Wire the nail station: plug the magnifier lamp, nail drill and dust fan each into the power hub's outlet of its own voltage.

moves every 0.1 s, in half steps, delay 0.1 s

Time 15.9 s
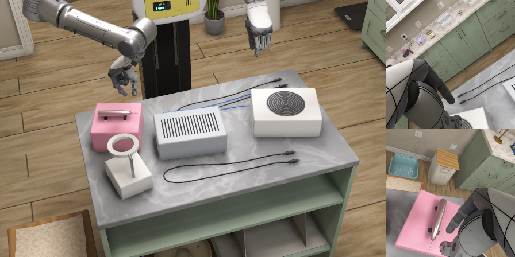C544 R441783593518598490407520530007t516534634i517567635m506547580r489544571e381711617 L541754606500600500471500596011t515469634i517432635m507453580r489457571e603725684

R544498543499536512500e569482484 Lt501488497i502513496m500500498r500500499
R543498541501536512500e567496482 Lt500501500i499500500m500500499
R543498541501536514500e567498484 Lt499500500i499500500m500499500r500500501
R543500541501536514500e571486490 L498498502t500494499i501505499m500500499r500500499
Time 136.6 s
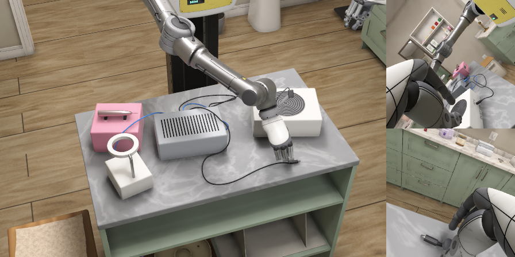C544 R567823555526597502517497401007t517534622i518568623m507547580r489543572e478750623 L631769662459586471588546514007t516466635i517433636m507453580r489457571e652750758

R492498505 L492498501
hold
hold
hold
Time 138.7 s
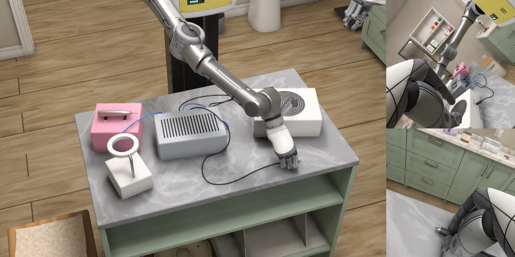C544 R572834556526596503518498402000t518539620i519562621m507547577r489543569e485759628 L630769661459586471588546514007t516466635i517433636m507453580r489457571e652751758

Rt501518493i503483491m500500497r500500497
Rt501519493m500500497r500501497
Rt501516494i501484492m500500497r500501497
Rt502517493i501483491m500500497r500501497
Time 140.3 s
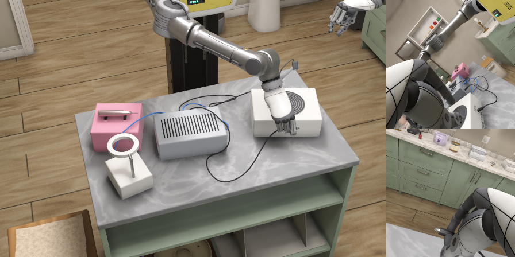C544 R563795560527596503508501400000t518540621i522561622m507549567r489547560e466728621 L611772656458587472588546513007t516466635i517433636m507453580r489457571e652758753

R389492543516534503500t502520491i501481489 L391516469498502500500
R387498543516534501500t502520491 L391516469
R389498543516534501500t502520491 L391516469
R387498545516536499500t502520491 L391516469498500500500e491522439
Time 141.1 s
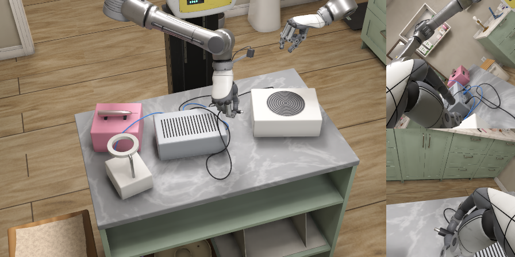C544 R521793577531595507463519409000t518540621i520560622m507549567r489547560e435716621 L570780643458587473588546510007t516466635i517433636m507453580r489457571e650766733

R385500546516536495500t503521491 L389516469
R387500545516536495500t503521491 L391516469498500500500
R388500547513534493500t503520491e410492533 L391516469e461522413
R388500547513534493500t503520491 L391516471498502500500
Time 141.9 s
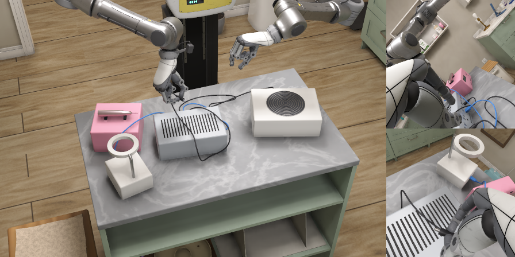C544 R474793596546589503427540444000t518541621i520561622m507549567r489547560e390713640 L523788629458587475589545508007t516466635i517433636m507453580r489457571e630778694

R389500547509534489500t503520491 L393516469498502500500
R388500549507536489500t503520491 L393518469
R390500549507536489500t503520491 L395518468
R390500549507534487500t503520491 L395518470498500500500
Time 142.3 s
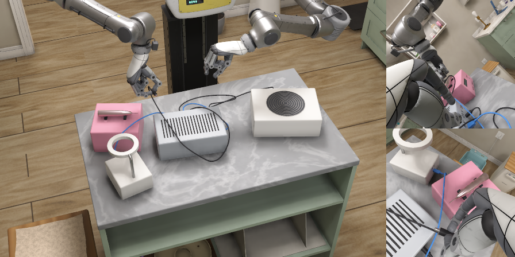C544 R452793605553584495420549466000t518541621i520561622m507549567r489547560e371714659 L501792622458587475589545506007t516466635i517433636m507453580r489457571e613783680

R392500549505534488500t503520491 L395516470
R392502551503536488500t503518492i503483491 L395518470498500500500
R396506549503534488500t502513495i502488494 L395518468
R403528546503532488500t501508497i501492497r500500499 L395518468498502500500
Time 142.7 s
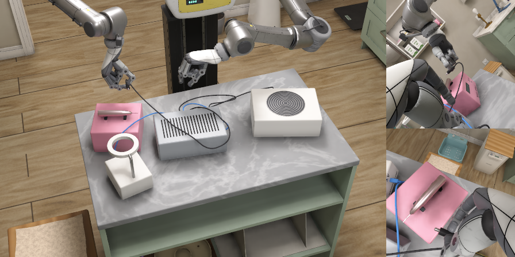C544 R432794613558580485419556484000t518541621i519561623m507549567r489547560e360715677 L482795617458587476589545506007t516466635i517433636m507453580r489457571e599785671

R417554539501526490500i501492496 L397518468
R446584527502518494500 L399524468e407490466
R475600514t502511495i502489494r500500501 L405532470
R495600506t502513495i503487493 L426536474498500500500
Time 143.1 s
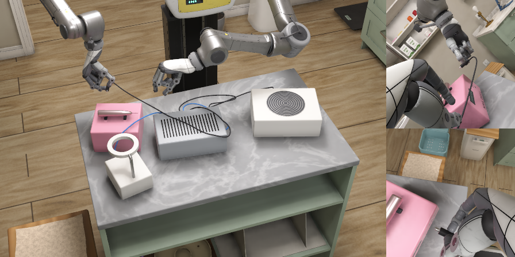C544 R415807620561575474422563501000t518540622i519561623m507549567r489547559e355715691 L458800610457587476589545504007t516466635i517433636m507453580r489457571e575784662

R500588504t502516494i503485492 L448534480
R500562504t502518492i503483490 L469524490
R502538504t503520491i503481488 L480516496
R502516504t503520490
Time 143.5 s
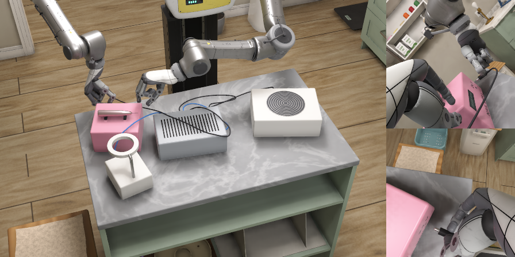C544 R414823620560575475422563501000t518541622i520561623m507549567r489547560e357718683 L447806606457587476589545504007t516466635i517433636m507453580r489457571e566785661

Rt502518492i502483490
Rt502513495i502488494r500500499
Rt502508497i501492496
hold
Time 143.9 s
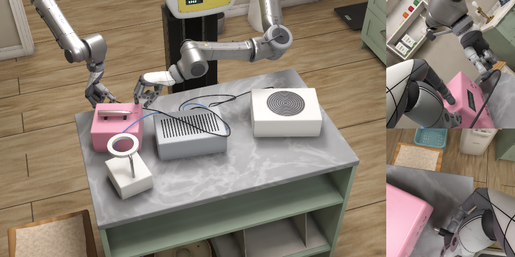C544 R414825621560576474422562501000t518540622i520561623m507549567r489547560e357719682 L446807605457587476589545504007t516466635i517433636m507453580r489457571e565785661

hold
R502498504 L502498504
R506498502 L506498503
hold
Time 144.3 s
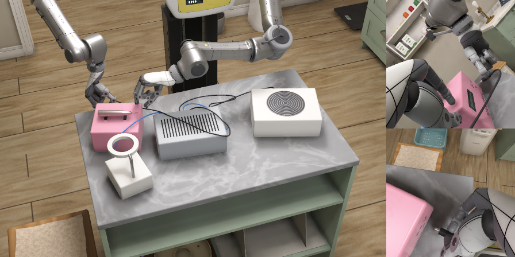C544 R415825621560576474422562501000t518540622i519561623m507549567r489547559e357719682 L446807605457587476589545504007t516466635i517433636m507453580r489457571e565785661

R504498502
hold
hold
R502498496502502500500 L500502504
R501498488504502500500 L502508502
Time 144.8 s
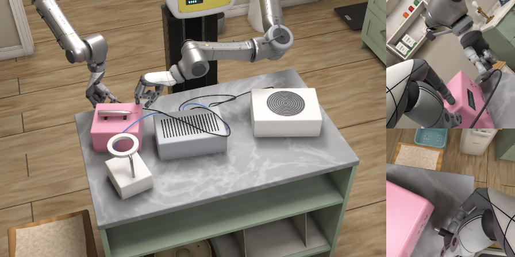C544 R415825620560576475422562501000t518540622i519561623m507549567r489547559e357719681 L447807605457587476589545504007t516466635i517433636m507453580r489457571e566786661

R501496484506502500500 L502510502
R501496486506502500500 L502510502
R501498492
L500508502500500498500i500501499
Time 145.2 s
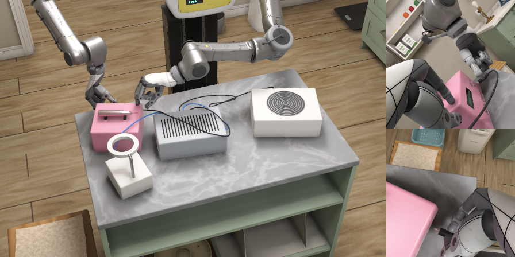C544 R415825618560576477422563505000t518540622i519561623m507549567r489547559e358719679 L447808605457587475589545504007t516466635i516432636m507453580r489457571e566786662

R500498500
hold
hold
R502498498 Li500503500
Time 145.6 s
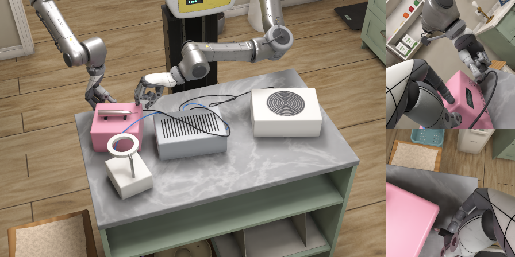C544 R415825617560576477422563505000t518540622i519561623m507549567r489547559e358719678 L447808605457587475589545504008t516466635i516431635m507453580r489457571e566786662

R500498494
R499498492
R500498494
R500498494 Li500503499
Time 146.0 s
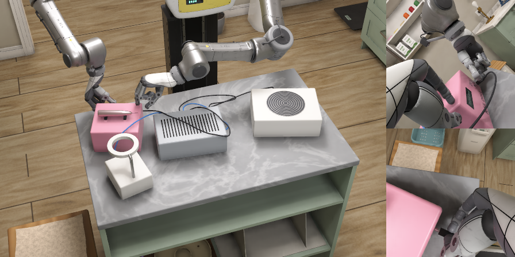C544 R415825616560576477422563505000t518540622i519561623m507549567r489547559e358720678 L447808605457587475589545504008t516466635i516432636m507453580r489457571e566786662

R501498492
Rt502510496i502491495r500500501 Li501504499
Rt502512495i502489494
Rt502515494i503486492
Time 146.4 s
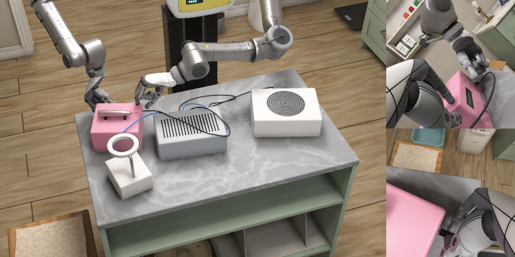C544 R415825615560577477422563505000t518540622i519561623m507549567r489547560e359720677 L447808605457587475589545504008t516466635i516432635m507453580r489457571e566786662

Rt502517493i503484491
Rt503520491i504482489 Li501505499
R501498492t503520491i503480488
R501498488t503521490
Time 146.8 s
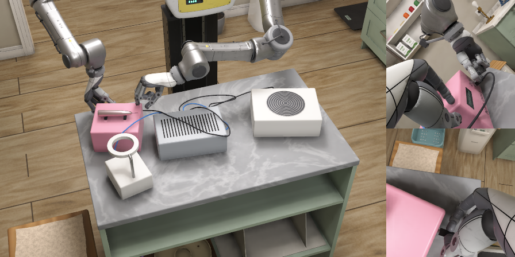C544 R415825615560577477422563505000t518541622i520561622m507549567r489547560e359720677 L447808605457587475589545504007t516466635i516432635m507453580r489457571e566786662

R501498486t503521490
R501498482t503522490
Rt503522490 Li501506499
Rt503522490
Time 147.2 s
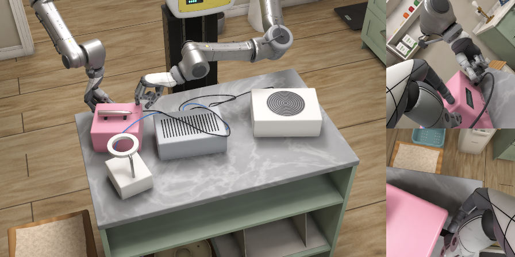C544 R415825613560577477422563505000t518540622i519560622m507549567r489547560e359720676 L447808605457587475589545504008t516466635i516432636m507453580r489457571e566786662

Rt503522490
Rt503522490
Rt503522490
R502498496t503522490 Li501506499
R500498498t503522490
R500498502t503521490
R500498504t503521490 Li501507498
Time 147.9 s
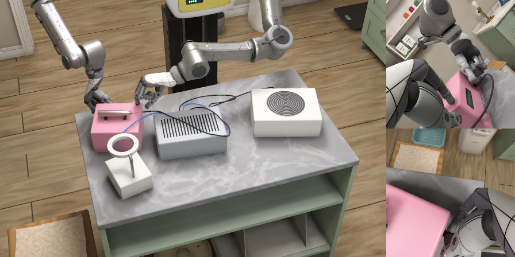C544 R415825613560576477422563505000t518541622i519561623m507549567r489547560e359720676 L447808605457587475589545504007t516466635i516432636m507453580r489457571e566786662

Rt503522490
Rt503522490
Rt502517493i503485492
Rt502511495i502490495r500500499
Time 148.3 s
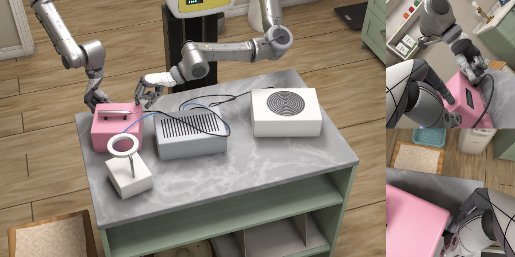C544 R415825613560576477422563505000t518541622i519561623m507549567r489547560e359720676 L447808605457587475589545504007t516466635i516432636m507453580r489457571e566786662

Rt502509496i502491496
Ri501491496
L500498502500500500500
hold
hold
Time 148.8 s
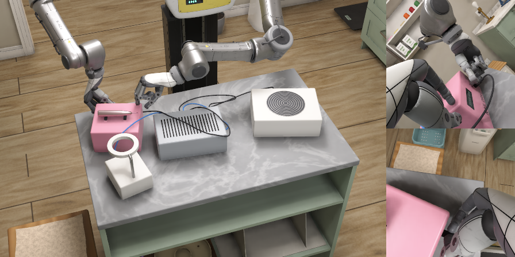C544 R415825613560576477422563505000t518540622i519561623m507549567r489547559e359720676 L447808605456587475589546504006t516466635i517435635m507453580r489457571e566786662

hold
L502498504500500500500i500503499
Li500502499
hold
L500498502i500499500
hold
R500498502t501505498i501495498 Lt499503500i499495501
R500498500t500501500i500499500 Lt499507500i499490501
Rt500499500i500501500 Lt498509500i499487501
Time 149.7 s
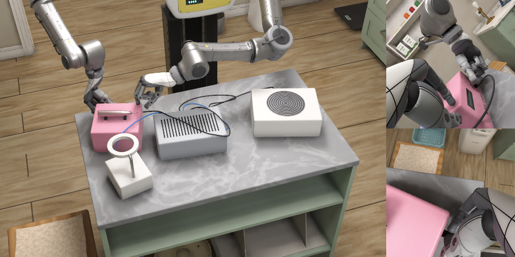C544 R414825613560576477422563505000t518539622i519561623m507549567r489547559e359720676 L447808605456587476589546504010t515469635i517432635m507453580r489457571e566786662

R502498500 Lt498510499i499487500
Rt500499500i500501500 L502494504500500498500t498511499i500488500
Rt500499500i500501500 L504486504t499509500i500491500
R497492506t499495500i499506500m500500501r500500501 L506462505500500498500t499506500
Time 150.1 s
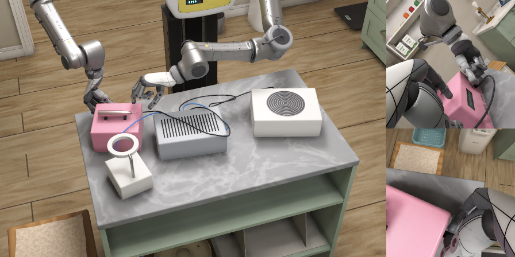C544 R414825613560576477422563505002t518538622i519563623m507549567r489547559e359720676 L447807605457587476589545504031t513481634i516416635m507453580r489457571e566785661

R491480515t499490500i499509500m500499506r500498505 L511434507
R484458519t498489500i498511500r500497508 L526416518
R482432522t498489500i499511500m499500506r500498508 L545420534
R482410520t498489500i498511500m499500506r500499506 L566430547
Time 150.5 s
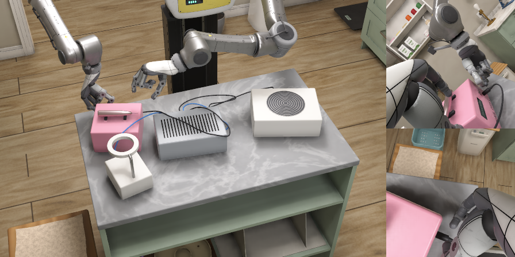C544 R412819615560577477422563505016t516528622i517573623m507548573r489544566e357718681 L450794607458587475589544504034t513484634i516414635m507453580r489457571e569781659

R483398515t498490502i499511503m500500506r500499504 L577442554
R479394512m500499505 L581450556
R469394513t499496502 L581452558
R461400515e491496565 L579454556
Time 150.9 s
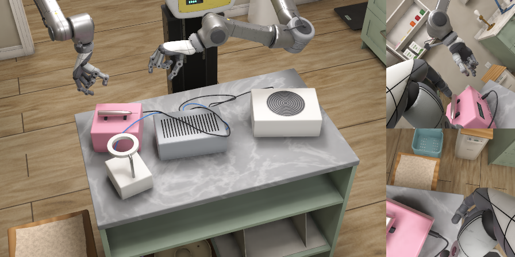C544 R407799618560577476422562505033t514517624i516585626m507547579r489543571e355714695 L466782618457587475589545504034t513484634i516414635m507453580r489457571e584778662

R461404515t500499501 L575456554
R469420513 L562464545
R479442510 L547474532
R488466505 L528486520
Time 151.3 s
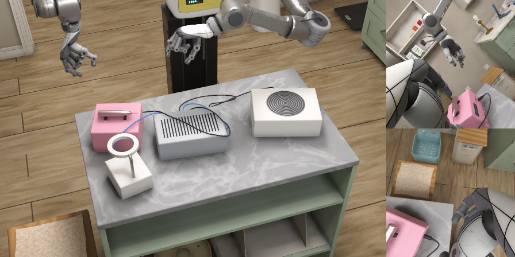C544 R399780621560577476422562505034t514516625i516586626m507547580r489543571e353713709 L480774628457587475589545504034t513484634i516414635m507453580r489457571e600775667

R494484502 L513494509
hold
hold
hold
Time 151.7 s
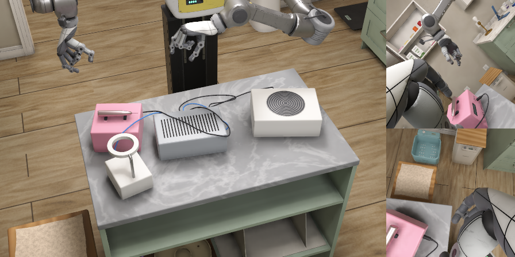C544 R399778621560576477422563505034t514516625i516586626m507547580r489543571e353713710 L482773629458587476589545504034t513484634i516414635m507453580r489457571e602774668

hold
hold
hold
hold
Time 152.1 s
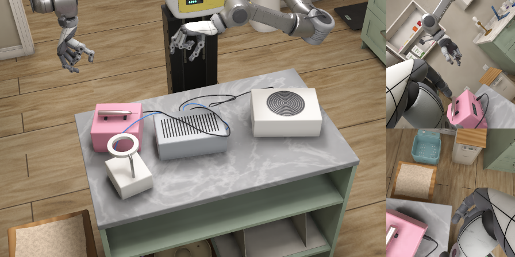C544 R399778621560576477422563505034t514516625i516586626m507547580r489543571e353713710 L482773629458587476589544504034t513484634i516414635m507453580r489457571e602774668

hold
hold
